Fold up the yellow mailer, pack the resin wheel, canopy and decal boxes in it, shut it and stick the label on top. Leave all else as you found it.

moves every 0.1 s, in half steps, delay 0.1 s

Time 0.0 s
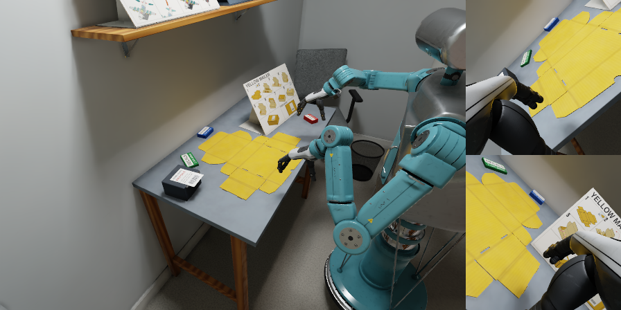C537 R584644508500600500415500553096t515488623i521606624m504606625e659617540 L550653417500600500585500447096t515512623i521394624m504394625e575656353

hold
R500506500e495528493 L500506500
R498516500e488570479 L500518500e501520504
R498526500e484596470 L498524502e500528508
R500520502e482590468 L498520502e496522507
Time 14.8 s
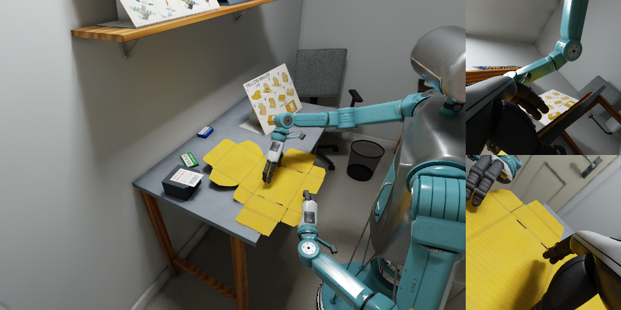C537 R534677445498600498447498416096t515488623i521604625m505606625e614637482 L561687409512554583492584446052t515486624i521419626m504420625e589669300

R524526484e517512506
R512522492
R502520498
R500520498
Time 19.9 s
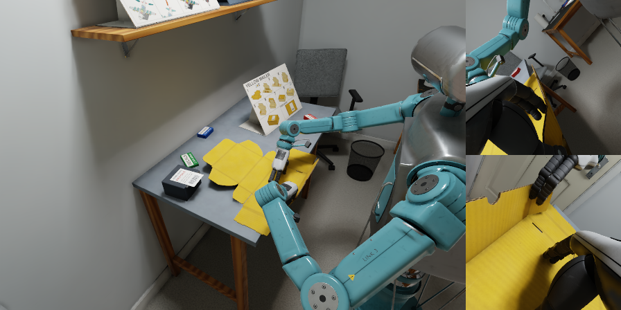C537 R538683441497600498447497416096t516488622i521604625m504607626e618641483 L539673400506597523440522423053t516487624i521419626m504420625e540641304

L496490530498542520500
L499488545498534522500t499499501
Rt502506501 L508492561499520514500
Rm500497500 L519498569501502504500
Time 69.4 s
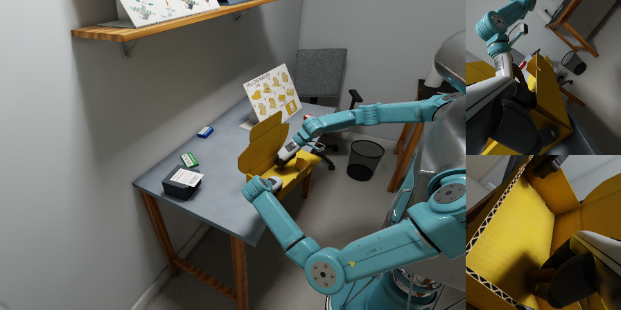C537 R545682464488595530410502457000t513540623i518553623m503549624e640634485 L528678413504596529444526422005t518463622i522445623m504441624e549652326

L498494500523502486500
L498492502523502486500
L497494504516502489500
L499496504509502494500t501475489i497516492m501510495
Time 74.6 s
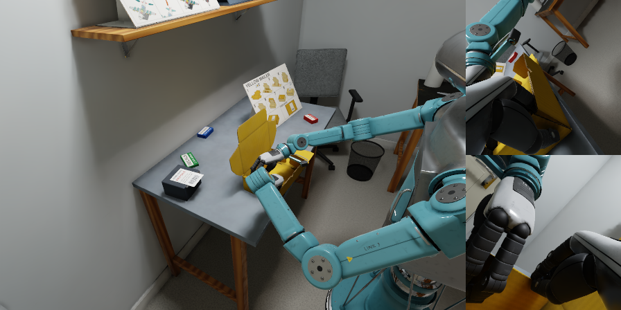C537 R513667427445579472430438464000t516544623i522555626m505548625e625642468 L528677413495598517444512418006t517465624i520445624m504443624e547649328

hold
Lt499488496i500507497m500504499
hold
hold
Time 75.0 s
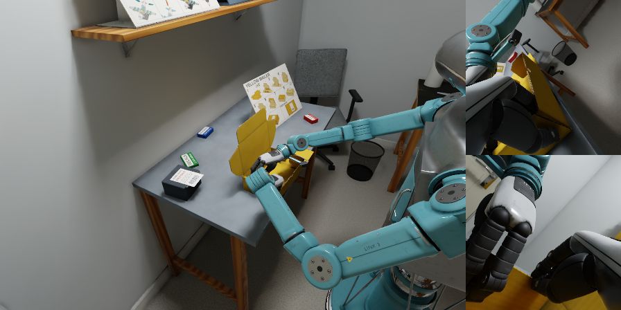C537 R513667427445578472430438465000t516545623i523556627m505548625e625642468 L528677413495598517444512418005t517464624i521445624m504443624e547650328

L498502502
hold
hold
hold
L498502502
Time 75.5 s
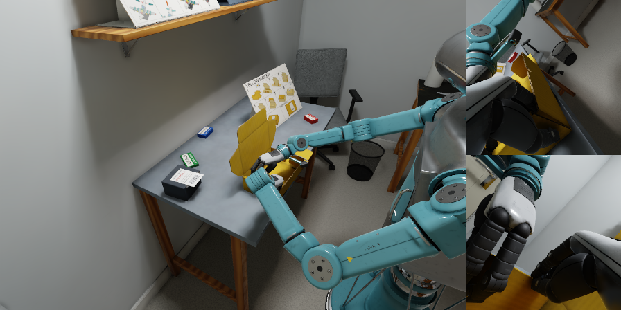C537 R513667427445578472430438465000t516545623i523556627m505548625e625642468 L528678413495598517444512418005t517465624i521445624m504444624e547650328

hold
hold
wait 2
R500532502 Lt500494498i500503499m500502499
R500534502 Lt501500500i500501500m500501500
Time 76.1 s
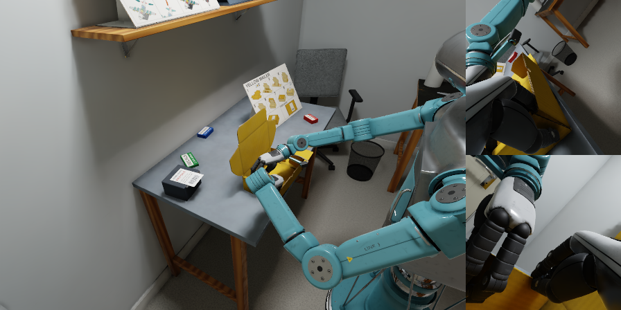C537 R513667427445578472430438465000t516545623i523557627m505548625e625643468 L528678413495598517444512418006t517465624i521445624m504444624e547650328

R500534502 Lt500501500i500499500m500499500
Lt500501500i500498500m500498500
hold
hold
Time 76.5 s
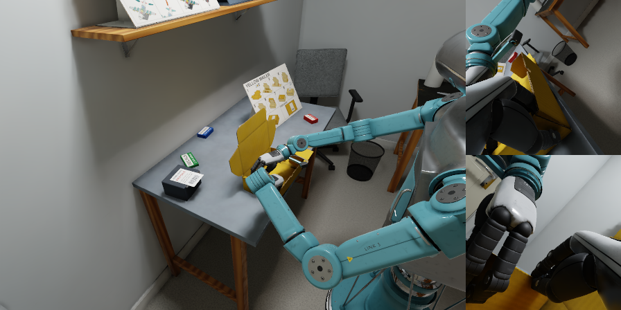C537 R513668427444578472430438465000t516545623i523558627m505548625e625643467 L528678413495598517444512418010t517467625i521443624m504442624e547650328

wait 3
L496504501
Lt499499499
L495504503
hold
L496502501
Rm500498499
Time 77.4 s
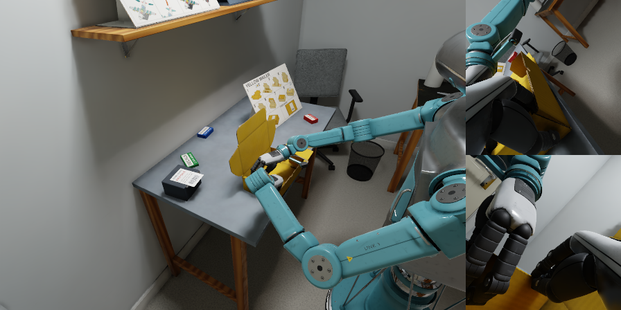C537 R513668427444578472430438465000t516546623i523558627m505548625e625643467 L528678413495598517444512418010t517467624i521443624m504442624e547650328

R499522504 Lt500500501
R499510504 Lt498499501i500500501m500501501
R500500502 Lt498496500i500502501m500503501
R500492500 Lt499494500i500504501m500499501
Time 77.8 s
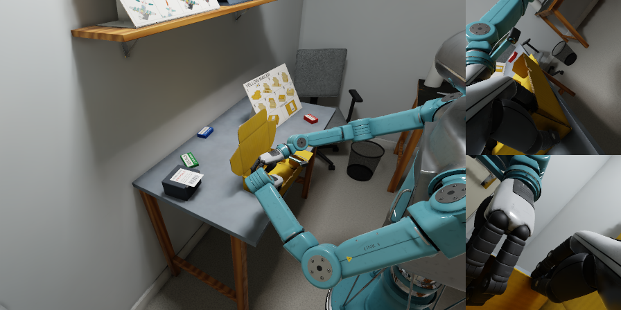C537 R513667428446579472429439464000t516544623i522555626m504548625e625642468 L527678414495598517444512418009t515466625i521443626m504442625e547650328

R500492500 Lt500498500i500506500
Lt500492498i499505498m501503499
Lt502479492i499513494m501508497
Lt504467484i498520489m501512495
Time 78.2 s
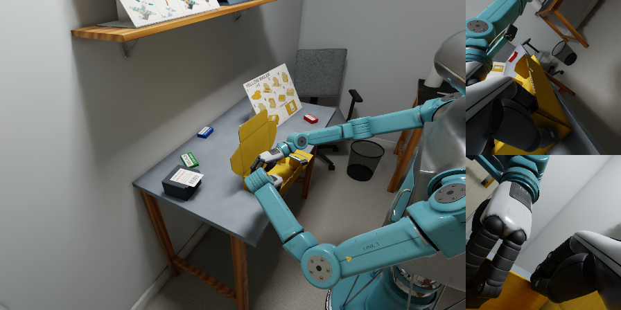C537 R513666428446580473429440464000t516544623i522551625m504548625e624641469 L527678413495598517444512418006t515464625i521444626m504442625e547650328

Lt504465482i498522488m500512494
Rt500504499i499495498 Lt504465482i497523488m500513494
Rt500505499i499494498m500500499 Lt504466482
Rt501506498i499493498
Rt500504499i499495498m500500499
Rt500501500i499496499m500501500
Rt500500499i499497499 L502500500
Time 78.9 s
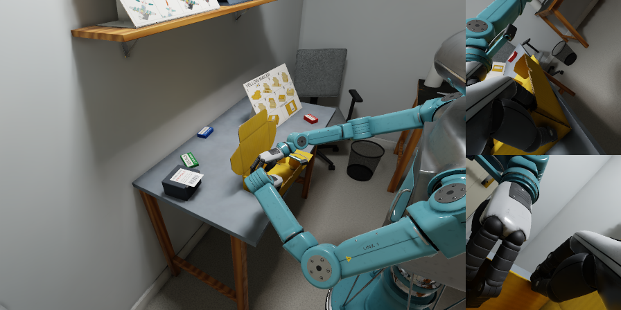C537 R513666428446580473429440464000t515544624i521553626m504549625e625641469 L527678414495598517444512418003t515462624i521445625m503443625e547650328

Ri500497499
Rt501505498i500494497m500498499
Rt501513495i499489495m500496498 L500500498
Rt502514495i498489495
Rm500494498
R500506500t501507498i499492497m500496499 L500500500t504472487i498519491m501511495
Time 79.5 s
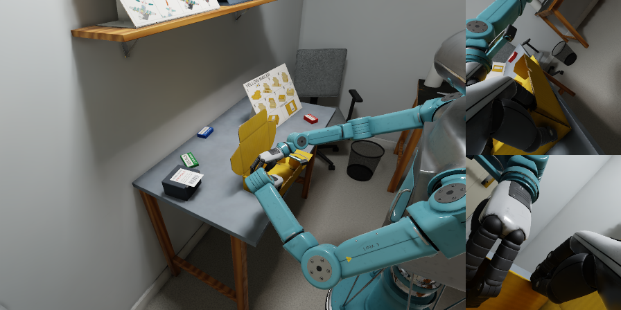C537 R513666428446580473429440464000t515545623i521552625m504548624e625641469 L527678413495598517444512418003t515462624i521445625m503443625e547650328

R500514500t501502500i500495499m501498500 Lt503476490i498517493m501509496
R500522500i500495498 Lt502479491i497514494m501508496
R500530500 Lt502481493i498513495m501507497
R500534500 Lt503482493i501512495
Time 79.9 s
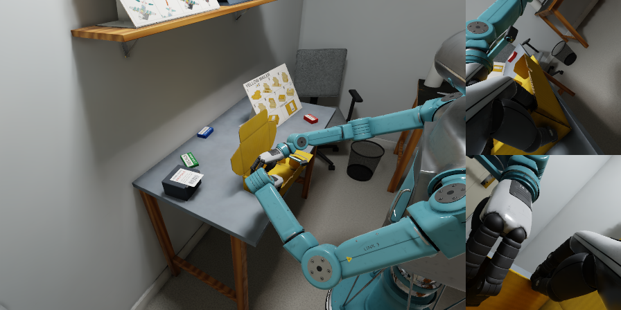C537 R513666428445579473429439464000t516545623i521552626m504548625e625642468 L528678413495598517444512418004t515463624i519445625m504443625e547650328

Rt500502499 Lt503483494m501506497
Lt502484495i499511496m500506498
Li499510496
Lt502484495m500505498
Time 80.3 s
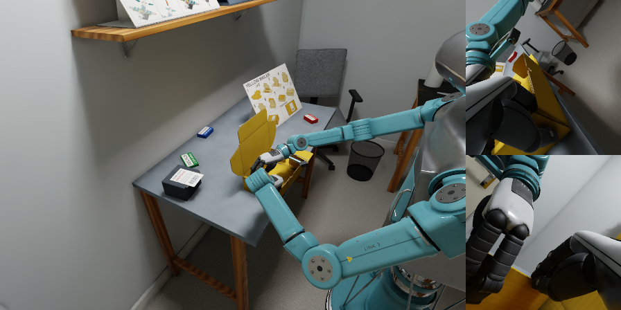C537 R513667428445579472430438465000t516547623i522555626m504548625e625642468 L528678413495598517444512418005t515464625i522445625m504444626e547650328

Lt502485495
Li499509497
R500534500 Lt501492498i499505499m500502499
R500540500 Lt500499500i500500499m499500500
R502542500 Lt500501500i500499500m500499500
Lt500501500i500498500m500498500
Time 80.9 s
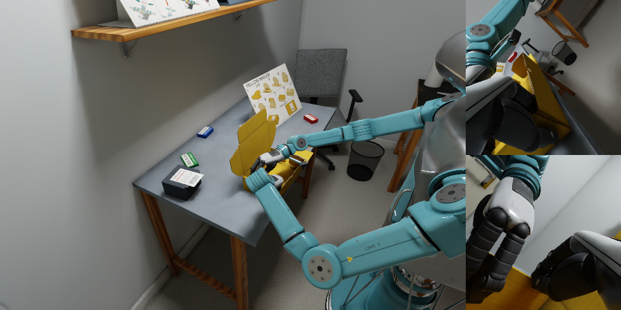C537 R513667428444578472430438465000t516547622i522556626m504548625e625643467 L528678413495598517444512418006t515465625i521445626m504443626e547650328

Lt500501499i500498500m500497500
Lt501501500i500497500m500497500
Lt501502499i500496500
R500538502 Li501496500
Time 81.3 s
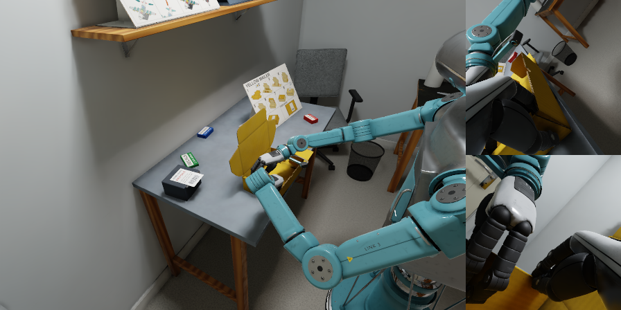C537 R513668428444578472430437465000t516547623i522558627m504548625e625643467 L528678413495598517444512418012t515468625i521443625m504440626e547650328

Lm500499500
hold
hold
R500524502 Li500499500
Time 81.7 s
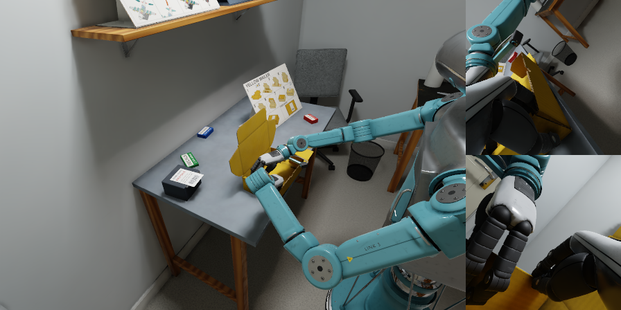C537 R513668428444578471430437465000t516547623i522559627m504548625e625643467 L528678413495598517444512418015t515469624i522439625m504439626e547650328

R500512502 Lt500497500i499502500m501504500
R500500500e496484511 Lt500495500i499505500m501506500
R500490500 Lt500495500m500506500
R500492500 Lt500495500i500505500
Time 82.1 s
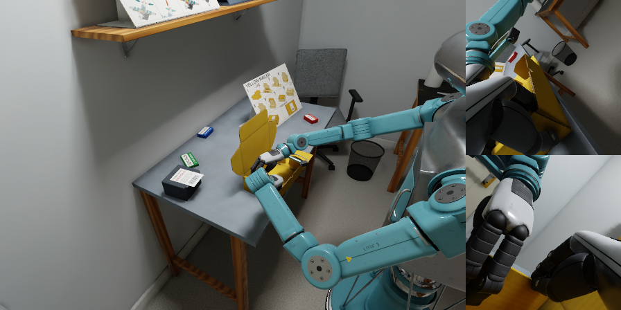C537 R513667428446579473429439464000t516545623i522554626m504548625e625642469 L528678413496598517444512418009t515466624i521442626m504442626e547650328

R500496500 Lt500501500i500505500m500501499
Rt500504499i499495499m500500499 Lt500499500i500503500m500503499
Rt500505498i499494498 Lt501485495i499508496m500507497
Rt500506498m500500499 Lt503471488i499515492m501511495
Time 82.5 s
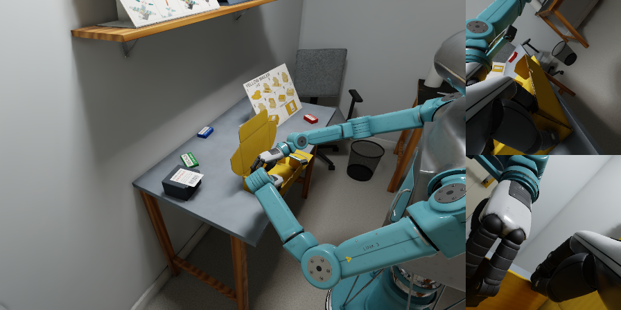C537 R513666428446580473429440464000t515544623i521552626m504548625e624640469 L527678413495598517444512418006t515466625i521446626m504444626e547650328

Rt501507498i499492497m500499499 Lt505463481i498521488m501513493
Rt501509497i499491497m500498499 Lt505465482i498521489
Rt501509496i499490496
Rt500501499i500495498m500501500
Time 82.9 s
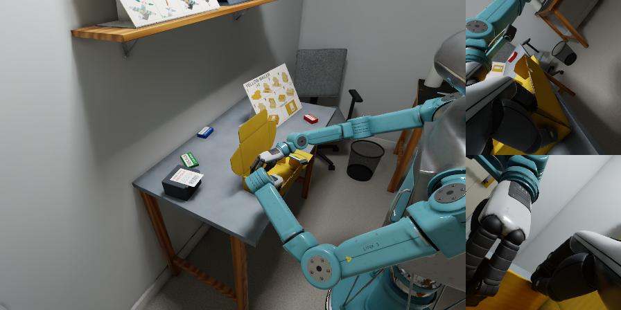C537 R513666428446580473429440464000t515545623i521553626m504548625e624640469 L528678413495598517444512418003t515463624i521446625m504445626e547650328

R500502500t500499500i500497499 Lt505467484i499521490
R500508500 Lt504472488i499517493m501511495
R500518500 Lt503476491i500514494m501509496
R500524500m500498500 Lt503480492i501513495
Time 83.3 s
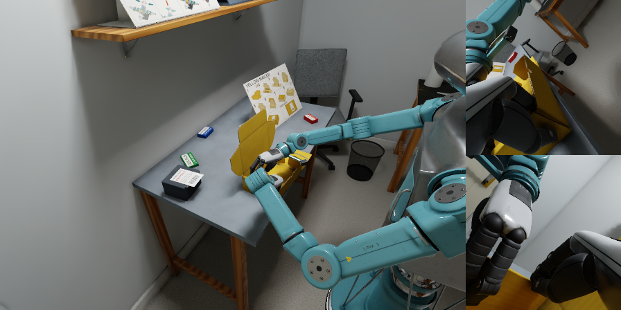C537 R513666428446580473429440464000t515544623i522553626m504549625e624640469 L528678413495598517444512418004t514464624i519446625m504444626e547650328

R502530500 Lt503482493i501511495m500508496
R502532500t500503499i499494498m500497500 Lt502483494i499510496
Rm500498499 Lt502484494i499509496m500507497
Lt502484495
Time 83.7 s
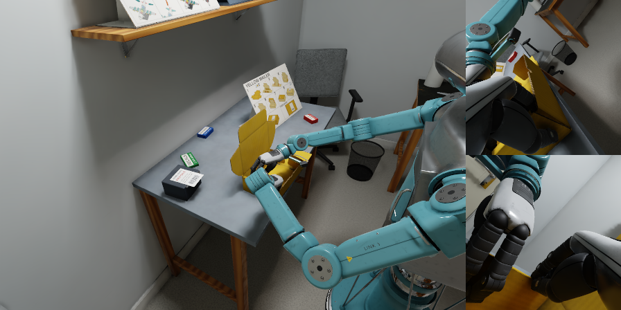C537 R513667428445579472430438465000t516545623i522556627m504548625e625642468 L528678413495598517444512418004t515464624i521446625m504444626e547650328

Rt500503499i499491497m500498499 Lt502485495i499508497m501506497
hold
hold
R500538500 Lt502490497i500505498m500504498
R500546500 Lt500498500i500501500m500501500
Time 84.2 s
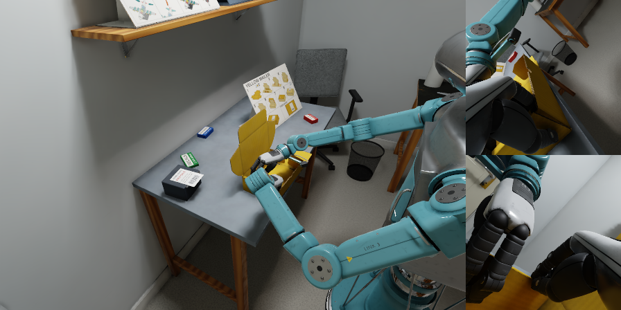C537 R513667428445578472430438465000t516546623i522556627m504547625e625642468 L527678413495598517444512418005t515464624i521445625m504444626e547650328

R502548500 Lt500501500i500499500m500499500
Lt500501500i500498500m500498500
R500544502 Lt500501500i500498500m500498500
Lt501501500i500497500m500497500
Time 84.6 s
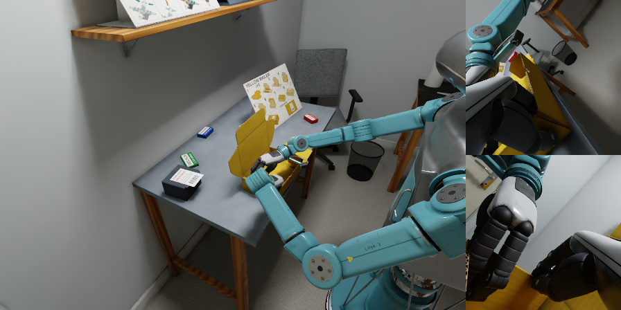C537 R513668427444578471431437465000t516546623i522560628m504547625e625643467 L528678413495598517444512418010t514468625i521444625m504442626e547650328

Lt501502499i500496500
hold
Li500497500
Lt500499500
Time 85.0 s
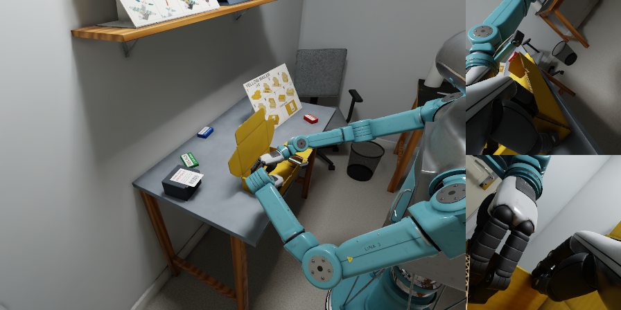C537 R513668427444578471431437465000t517546623i522561628m504547625e625643467 L528678413495598517444512418014t515469624i521441625m504440626e547650328

hold
Rt499499500i499488496m500499499 Li501498500
hold
Li501499500
